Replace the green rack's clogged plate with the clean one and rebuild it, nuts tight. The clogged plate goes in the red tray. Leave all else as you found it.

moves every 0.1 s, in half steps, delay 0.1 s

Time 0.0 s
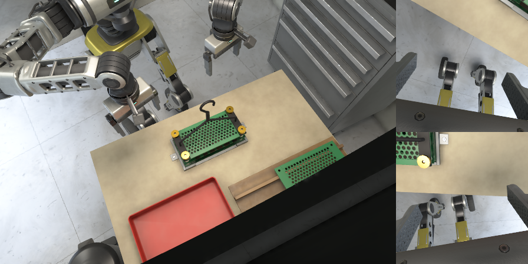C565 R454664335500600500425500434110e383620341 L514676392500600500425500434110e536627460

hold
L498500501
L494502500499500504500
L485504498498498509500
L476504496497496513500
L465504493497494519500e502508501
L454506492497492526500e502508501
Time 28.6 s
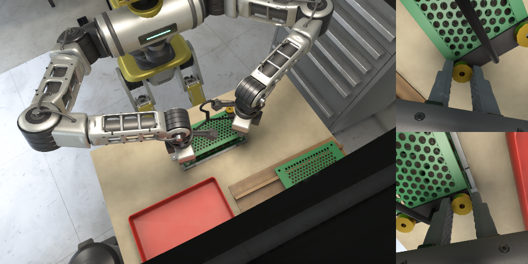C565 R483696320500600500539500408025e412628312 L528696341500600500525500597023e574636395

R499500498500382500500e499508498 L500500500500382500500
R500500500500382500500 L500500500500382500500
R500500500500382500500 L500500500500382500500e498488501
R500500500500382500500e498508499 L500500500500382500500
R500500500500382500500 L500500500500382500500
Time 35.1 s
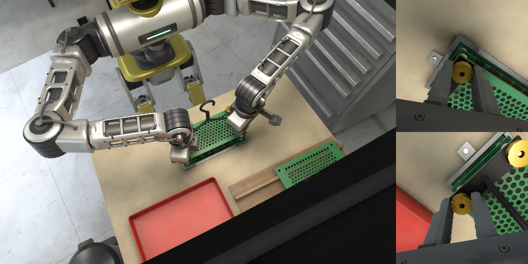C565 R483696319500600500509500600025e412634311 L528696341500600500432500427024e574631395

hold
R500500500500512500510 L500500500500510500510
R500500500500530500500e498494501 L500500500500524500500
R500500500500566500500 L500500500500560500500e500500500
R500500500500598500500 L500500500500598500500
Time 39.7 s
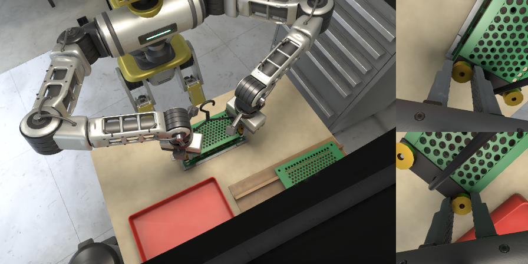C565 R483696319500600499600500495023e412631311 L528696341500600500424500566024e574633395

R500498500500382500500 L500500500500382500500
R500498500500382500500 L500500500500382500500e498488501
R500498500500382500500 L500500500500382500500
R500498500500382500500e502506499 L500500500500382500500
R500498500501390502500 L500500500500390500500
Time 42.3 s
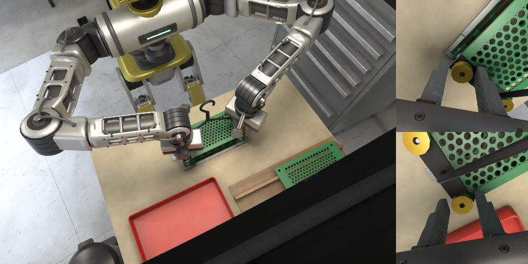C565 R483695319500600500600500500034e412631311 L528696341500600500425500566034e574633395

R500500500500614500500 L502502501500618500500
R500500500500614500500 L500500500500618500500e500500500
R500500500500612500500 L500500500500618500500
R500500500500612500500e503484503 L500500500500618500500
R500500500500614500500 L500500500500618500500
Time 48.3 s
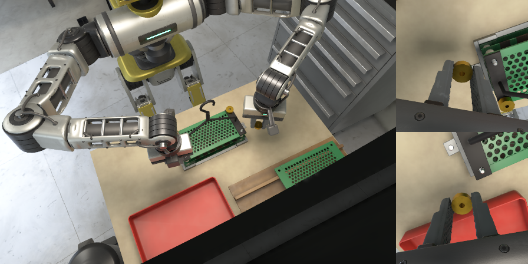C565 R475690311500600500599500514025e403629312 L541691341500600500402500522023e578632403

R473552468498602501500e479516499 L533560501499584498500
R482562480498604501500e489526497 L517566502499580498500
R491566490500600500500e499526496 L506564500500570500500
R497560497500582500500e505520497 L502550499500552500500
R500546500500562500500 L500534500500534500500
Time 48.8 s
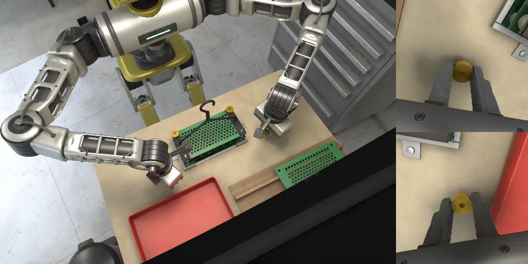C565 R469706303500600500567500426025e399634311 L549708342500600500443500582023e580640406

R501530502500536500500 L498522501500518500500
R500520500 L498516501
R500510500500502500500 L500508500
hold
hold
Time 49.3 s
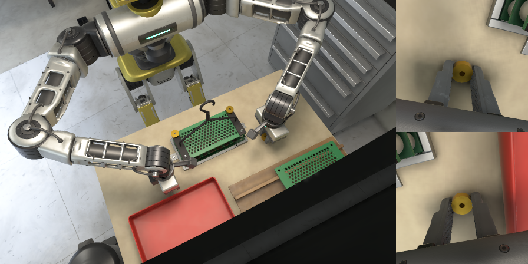C565 R469713303500600500542500409025e400638311 L549714342500600500458500591023e579643405

R500504500500500500510 L500500500500500500511
R500504500500500500509
hold
hold
R500496500500502500500 L499496498500502500500
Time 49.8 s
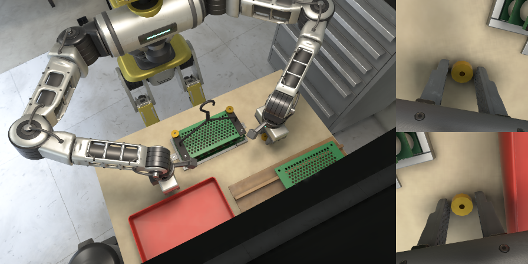C565 R469714303500600500542500409034e400638311 L549714342500600500458500591034e579643405

R500480500500514500500 L499480498500512500500
R500460500500532500500 L500460500500526500500
R500438500500550500500 L501440502500538500500
R500424500500562500500e494456508 L500426500500546500500
R501418502500566500500 L500420500500550500500
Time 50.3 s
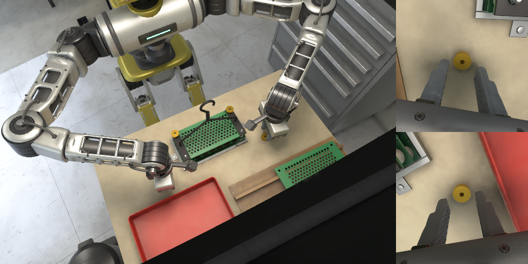C565 R469703303500600500514500401034e399634311 L549704341500600500479500598034e580640406

R501418504500570500500 L497422503500554500500e497464503
R503422518500582500500 L482426511500562500500
R507434540502594499500 L464434520500572500500
R511456565502598499500e508458512 L443454534500576500500
R515478585501600502500 L425474543500578500500
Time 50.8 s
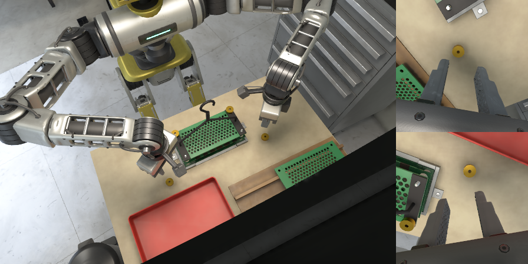C565 R470683309501600500441500419034e398622314 L544684345500600500538500593034e579632407

R515488595501602502500 L416482550500580500500
R515490595500602500500 L414484550502582499500e491486484
R513504586500604500500 L425504545502582499500e490494478
R511526572502604499500 L439530535501582502500e495508481
R508552544502594499500 L464558520501572502500
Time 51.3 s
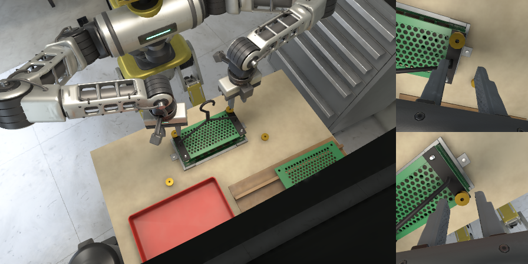C565 R474682334500600499400500502034e405612318 L522682358501600500592499539034e577629404

R503570518500580500500e531504498 L488572508501558502500
R501564504500554500500e521510494 L498562501501538502500
R500544500500528500500e513512494 L502544499500520500500
R500522500e507508496 L500522500500508500500
R500506500499502498500e499502498
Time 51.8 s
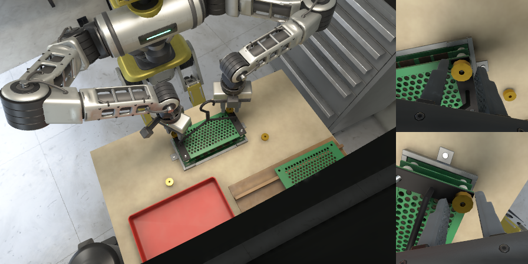C565 R474697338499600500415500553034e412612317 L519697359500600500600500500034e577636401

L500500500
hold
R499500498500500500466 L500500500500500500466
hold
R500500500 L500500500
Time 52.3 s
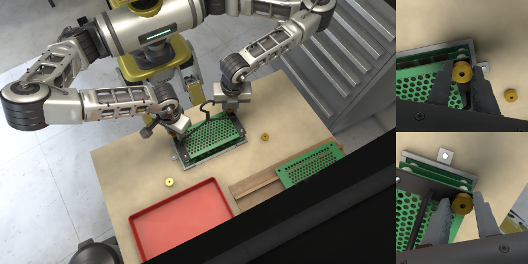C565 R474697338500600500415500553024e412612317 L519697359500600500600500500023e578637401

hold
hold
R500500500500490500500 L500500500500490500500
R500500500500476500500 L500500500500476500500
R500500500500442500500 L500500500500442500500
R500500500500406500500e496516493 L500500500500406500500
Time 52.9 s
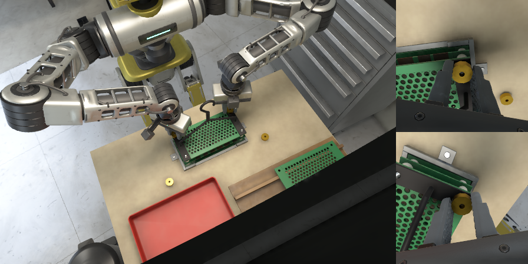C565 R474697338500600500409500541024e412613317 L519697359500600500599500514023e578637401

R500500500500388500500 L500500500500388500500
R500500500500382500500 L500500500500382500500
R500500500500382500500e497516495 L500500500500382500500e498492501
R500500500500382500500 L500500500500382500500
R500500500500382500500 L500500500500382500500
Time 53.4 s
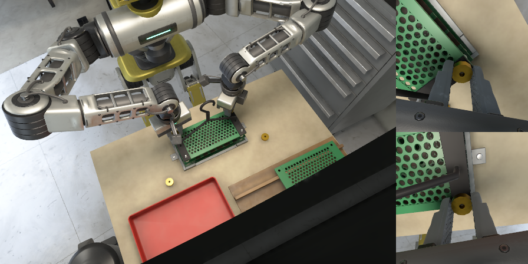C565 R474697338500600500420500440024e410618315 L519697359500600500536500593023e577636401

R500500500500382500500e498514494 L500500500500382500500e499494502
R500500500500382500500 L500500500501382502500
R500500500500382500500 L500500500501382502500
R500500500500382500500e499512496 L500500500500382500500e500494500
R500500500500382500500 L500500500500382500500
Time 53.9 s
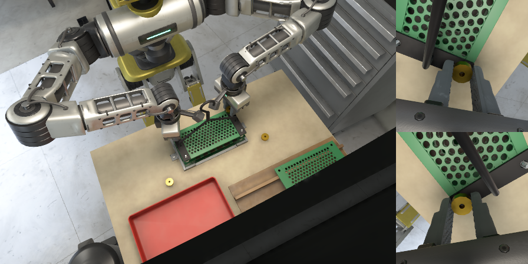C565 R474697338500600500519500402024e409623313 L519697359500600500432500573023e577635401

R500500500500382500500 L500500500500382500500
R500500500500382500500e498510499 L500500500500382500500e499494498
R500500500500382500500 L500500500500382500500
R500500500500382500500 L500500500501382502500
R500500500500382500500e498510499 L500500500501382502500e501492502
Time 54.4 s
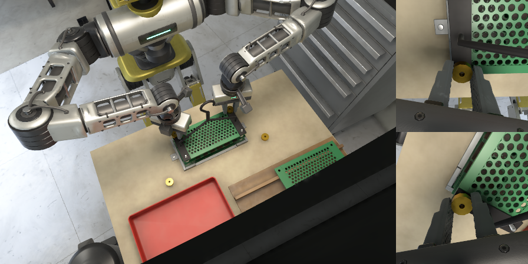C565 R474697338500600500597500474024e409626312 L519697359500600500404500471023e577634401

R500500500500382500500 L500500500500382500500
R500500500500382500500 L500500500500380500500
R500500500500384500500e499506498 L500500500500384500500
R500500500500422500500 L500500500500422500500
R500500500500470500500 L500500500500470500500
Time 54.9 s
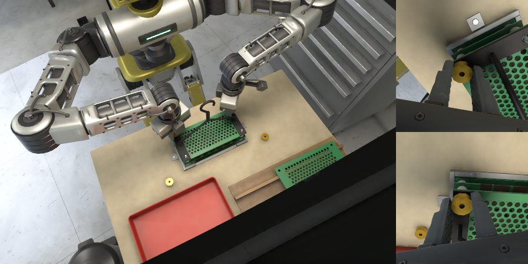C565 R474697338500600500569500573024e408629312 L519697359500600500480500402023e577632401

R500500500500494500500 L500500500500494500500
hold
R500500500500502500510 L500500500500500500511
R500500500500510500500 L500500500500510500500
R500500500500522500500 L500500500500524500500
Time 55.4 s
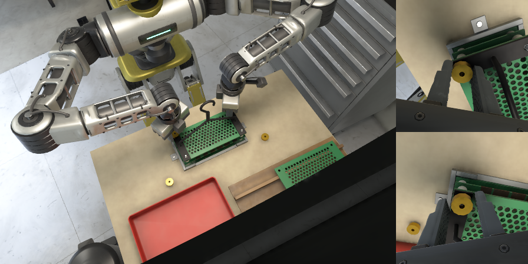C565 R474697338500600500565500576034e408629312 L519697359500600500485500401034e577632401

R500500500500556500500 L500500500500558500500e503498503
R500500500500594500500 L500500500500594500500
R500500500500614500500e501488502 L500500500500612500500
R500500500500618500500 L500500500500616500500
R500500500500618500500 L500500500500618500500
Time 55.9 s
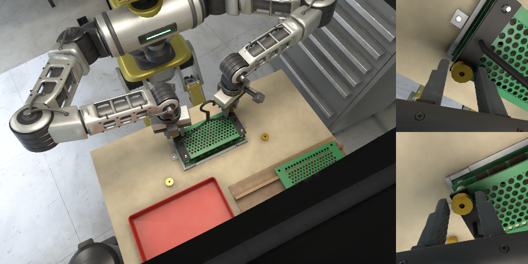C565 R474697338500600500599500511034e408628312 L519697359500600500422500438034e577633401

R501500502500618500500e503486503 L500500500500618500500e500502500
R500500500500618500500 L500500500500618500500
R498500501500618500500e503484505 L500500500500618500500
R500500500500618500500 L500500500500618500500
R500500500501618502500 L502500499500618500500e500502500
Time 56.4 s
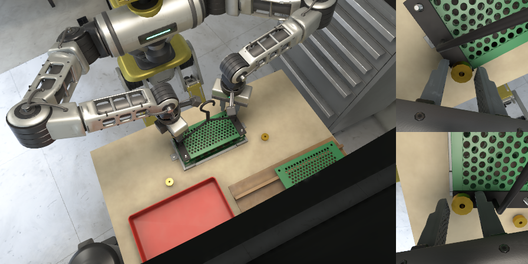C565 R474697338501600500554499416034e409624313 L519697359500600500410500543034e577634401

R500500500500618500500 L500500500500618500500
R500498500500618500500e502482506 L500500500500618500500
R500500500500618500500 L500500500500618500500
R500500500500618500500 L500500500498618501500e501500502
R500500500500618500500e502482506 L500500500498618501500
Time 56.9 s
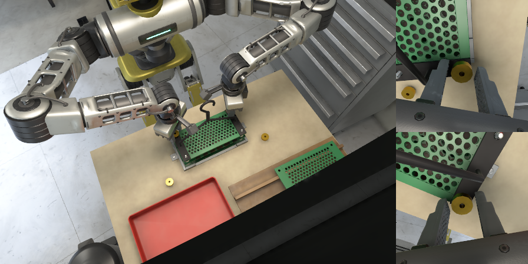C565 R474697338500600500448500415034e410620314 L519697359500600500499500600034e577636401

R500500500500616500500 L500500500500618500500
R500500500500616500500e504480507 L500500500500618500500
R500500500500618500500 L500500500500618500500
R500500500500618500500 L500500500499618498500
R500500500500616500500e505480509 L500500500500614500500e500502500
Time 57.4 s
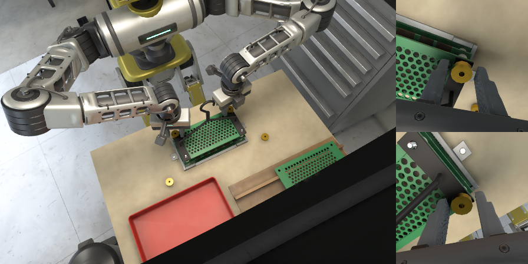C565 R474697338500600500400500509034e411615316 L519697359500600500589500545034e578637401

R500500500500578500500 L500500500500578500500
R501500502500530500500 L500500500498530501500
R500500500
L500500500500500500500
hold
R500500500500500500466 L500500500500500500466
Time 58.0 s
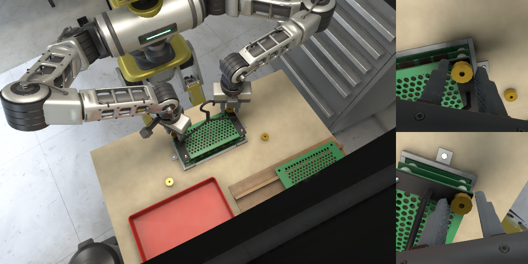C565 R474697338500600500415500553034e412613317 L519697359500600500600500500034e578637401

R500500500500490500500 L500500500500490500500
R500500500500476500500 L500502500500476500500
R500500500500444500500 L500502500500442500500
R500500500500406500500e494514493 L500502500500406500500e500494500
R500500500500386500500 L500500500501388502500
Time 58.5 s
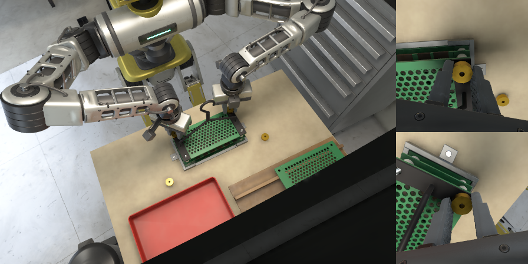C565 R474696338500600500406500533025e411614316 L519697359500600500597500522023e578637401

R500500500500382500500e494518491 L500500500501382502500
R500500500500382500500 L500500500500382500500
R500500500502382499500e494516493 L500500500500382500500
R500500500502382499500 L500500500500382500500
R500500500500382500500 L500500500500382500500e503492503
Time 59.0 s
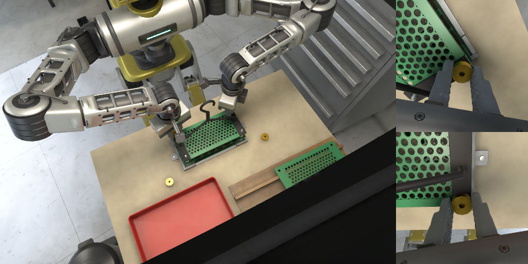C565 R474696338500600500428500431025e410619314 L519697359500600500525500597023e577636401

R500500500500382500500 L500500500500382500500
R500500500500382500500e497512497 L500500500500382500500
R500500500500382500500 L500500500500382500500e503494503
R500500500502382499500 L500500500500382500500
R500500500502382499500 L500500500500382500500
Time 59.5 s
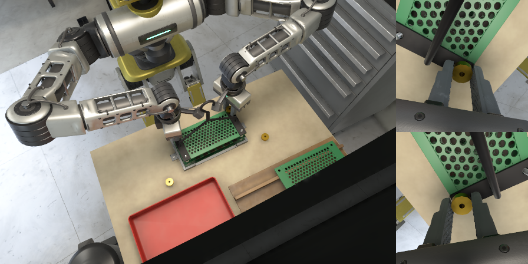C565 R474696338500600500530500405025e409623313 L519696359500600500424500565023e577635401

R500500500500382500500e497510497 L500500500498382501500e501492502
R500500500500382500500 L500500500498382501500
R500500500500382500500 L500500500500382500500
R500500500500382500500e498510499 L500500500501382502500e501494502
R498500501500382500500 L500500500501382502500
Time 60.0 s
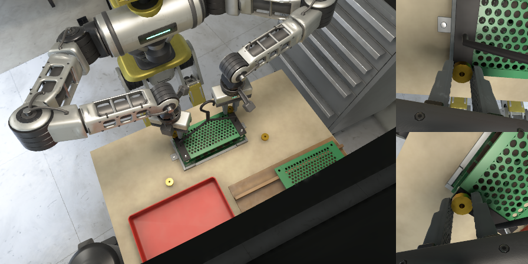C565 R474696338500600500599500486025e409627312 L519696359500600500408500460023e577634401

R498500501500382500500 L500500500500382500500
R498500501500386500500e498506499 L500500500500384500500
R498500501500422500500 L500500500500422500500
R498500501500468500500 L500500500500468500500
hold
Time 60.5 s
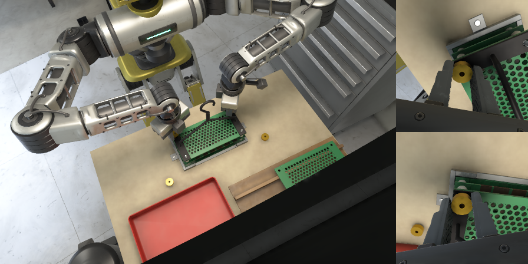C565 R474696338500600500566500575025e408629312 L519696359500600500483500401023e577632401

hold
R498500501500514500510 L500500500500512500511
R498500501500532500500 L500500500500530500500
R500500500500566500500 L500500500500566500500e503498503
R500500500500600500500 L500500500500600500500
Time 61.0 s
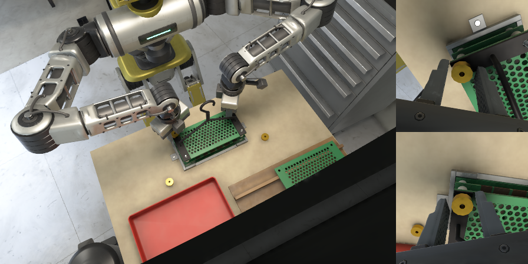C565 R474696338500600500572500570035e408629312 L519696359500600500476500403034e577633401

R500500500500614500500e503486503 L500500500500614500500
R500500500500618500500 L500500500500618500500
R500500500500618500500 L500500500500618500500e500502500
R500500500500618500500 L500500500500618500500
R501500502500618500500e503484503 L500500500500618500500
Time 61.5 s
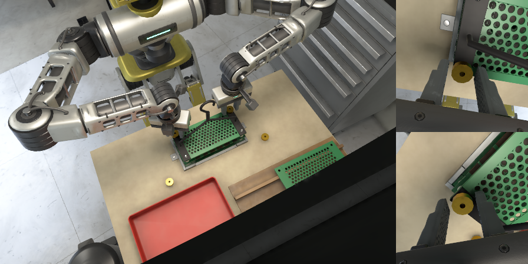C565 R474696338500600500596500474035e408626312 L519696359500600500404500471034e577633401

R501500502500618500500 L500500500500618500500
R500500500500618500500 L500500500500618500500
R500500500500618500500e503486505 L500500500500618500500e500502500
R500500500500618500500 L500500500500618500500
R500498500500618500500e502482506 L500500500500618500500
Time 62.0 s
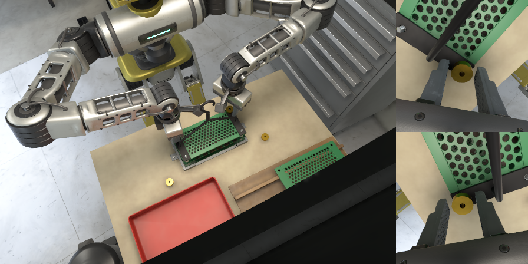C565 R474696338500600500519500402035e409623313 L519696359500600500432500573034e577635402

R500500500500618500500 L500500500498618501500
R500500500500618500500e503482505 L500500500498618501500e500502500
R500500500502618499500 L500500500499618498500
R500500500500618500500 L500500500499618498500
R500500500500618500500e506480509 L500502500500618500500e500502500
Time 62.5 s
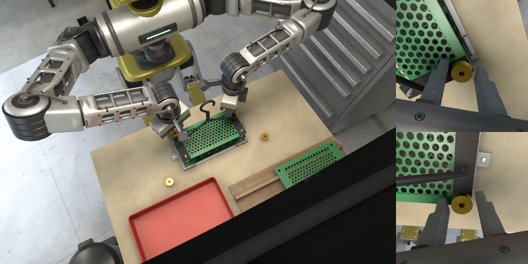C565 R474696338500600500420500440035e410618314 L519696359500600500536500593034e577636401

R500500500500616500500 L500500500500618500500
R500500500500618500500 L500500500500618500500
R500500500500610500500e505480509 L500500500500610500500
R502500499500568500500 L500500500500568500500
R500500500500524500500 L500500500500524500500
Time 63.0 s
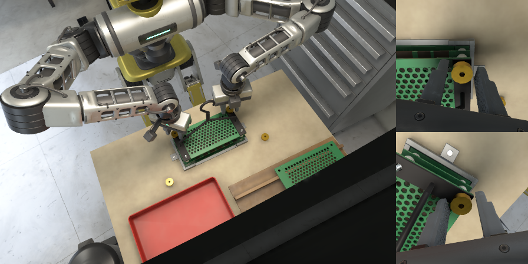C565 R474696338500600500410500544035e411613317 L519697359500600500599500511034e578638401

L500500500
hold
R500500500500498500465 L500500500500496500466
R500500500500488500500 L500500500500488500500
R500500500500470500500 L500500500500472500500
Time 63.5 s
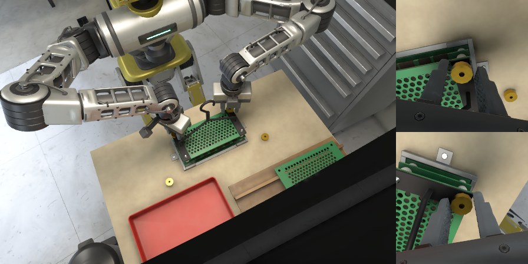C565 R474696338500600500415500553025e411613317 L519696359500600500600500501025e578638401

R500500500500434500500 L500500500500436500500e501490502
R500500500500400500500e496514493 L500500500500400500500
R500500500500386500500 L500500500500384500500
R500500500500384500500 L500500500500382500500
R500500500500382500500e497516495 L500500500500382500500
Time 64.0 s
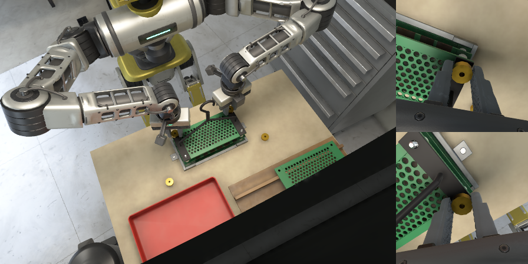C565 R474696338500600500401500486025e410616315 L519696359500600500577500564024e577636401

R500500500500382500500 L500500500500382500500
R500500500500382500500 L501500502500382500500e498490501
R500500500500382500500 L501500502500382500500
R500500500500382500500e499512496 L501500502500382500500
R500500500500382500500 L500500500500382500500
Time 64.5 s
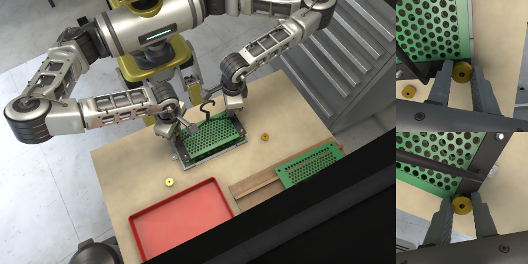C565 R474696338500600500469500405025e409621314 L519696359500600500476500597024e577635401

R500500500500382500500 L500498500500382500500
R500500500500382500500e497512497 L500498500500382500500e500494500
R500500500500382500500 L500498500501382502500
R500500500500382500500 L500498500501382502500
R500500500500382500500e498510499 L500498500500382500500e499490498
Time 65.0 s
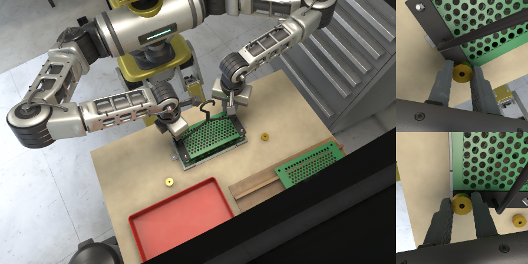C565 R474696338500600500571500430025e409625313 L519696359500600500402500521023e577634401

R500500500500382500500 L500498500500382500500
R500500500500382500500 L500498500500382500500
R500500500500382500500e498508499 L500498500500382500500e500490500
R500500500500382500500 L500498500500382500500
R500498500500390500500 L500498500500390500500
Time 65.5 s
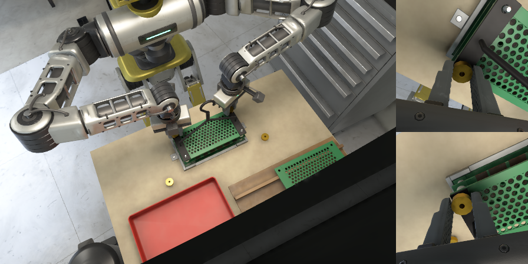C565 R474696338500600500594500534025e408628312 L519696359500600500438500421023e577632401

R500500500500432500500 L500498500500432500500
R500500500500476500500 L500498500500476500500
hold
hold
R500500500500500500500
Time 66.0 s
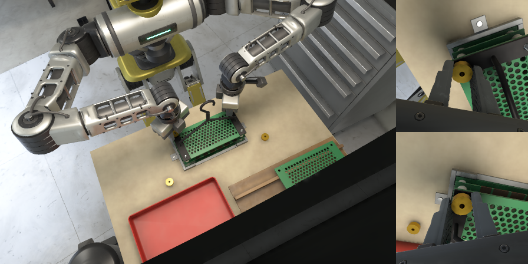C565 R474696338500600500564500577025e408630311 L519696359500600500486500401023e577632401

hold
hold
L501498502
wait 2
R500500500500512500510 L501496502500512500511
R500500500500530500500e501492502 L501496502500530500500
R500500500500566500500 L500498500500566500500e503498503
R500500500500598500500 L500502500500598500500
R500500500500614500500 L500502500500614500500
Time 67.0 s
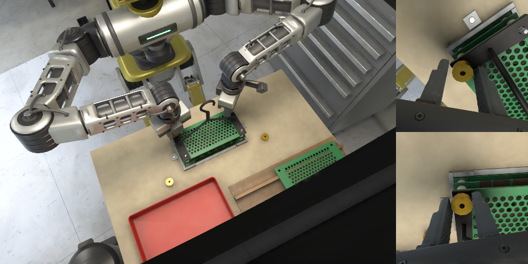C565 R474696338500600500587500549035e408629312 L519696360500600500452500412034e577632402

R500500500500618500500e501486504 L500500500500618500500e502504499
R500498500500618500500 L500500500500618500500
R500498500500618500500 L500500500500618500500
R500500500500618500500e503486503 L500500500500618500500e500504500
R500500500500618500500 L500500500500618500500
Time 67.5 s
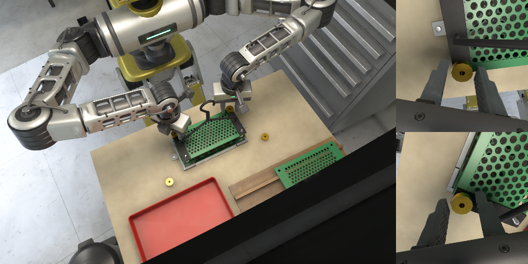C565 R474696338500600500582499443035e408626312 L519696360500600500400500504034e577634402

R500500500500618500500 L500500500500618500500
R500500500500618500500e505488505 L502500499499618498500
R500500500500618500500 L500500500499618498500e499500498
R500500500500618500500 L500500500500618500500
R500500500502618499500e502482506 L500500500500618500500
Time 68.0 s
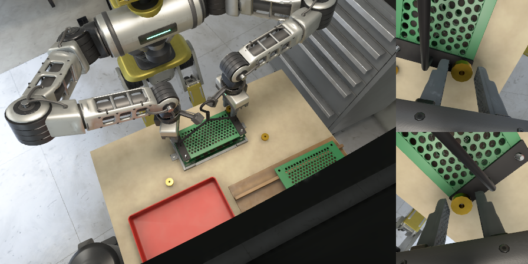C565 R474696338500600499485499401035e409622313 L519696360500600500460500592034e577635402

R500500500502618499500 L500500500500618500500
R500500500500618500500 L500500500500618500500e497502497
R500500500500618500500 L500500500500618500500
R500500500500618500500e505480509 L500500500500618500500
R500500500500616500500 L500500500500618500500
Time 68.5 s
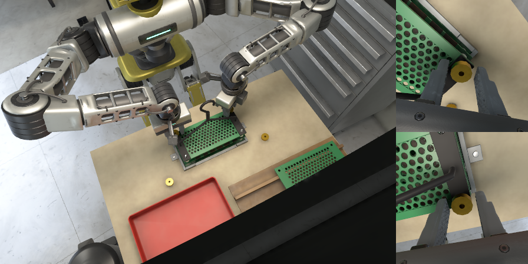C565 R474696338500600500405500470035e410618315 L519696360500600500565500576034e578636401

R500498500500616500500 L500500500500618500500e502500501
R500500500500610500500 L500500500498608501500
R500500500500570500500 L500500500498568501500
L500500500500524500500
hold
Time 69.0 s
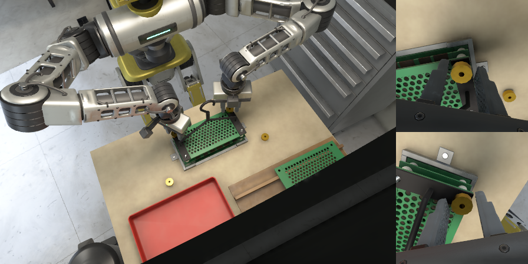C565 R474696338500600500415500553035e411613317 L519696360500600500600500500034e578637402

hold
R501500502500488500465 L500502500500488500466
R501502502500470500500 L500502500500470500500
R500502500500434500500e497508497 L500502500500434500500
R500502500500400500500 L500502500500400500500e498492499
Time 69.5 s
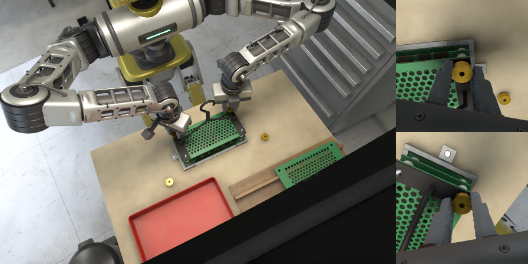C565 R474696338500600500407500538023e411614316 L519696359500600500599500517024e578637402

R500502500500386500500 L500502500500386500500
R500502500500382500500 L500502500500382500500
R500502500500382500500e496518493 L500502500500382500500
R500502500500382500500 L500502500500382500500
R500502500500382500500 L500502500501382502500e498492501
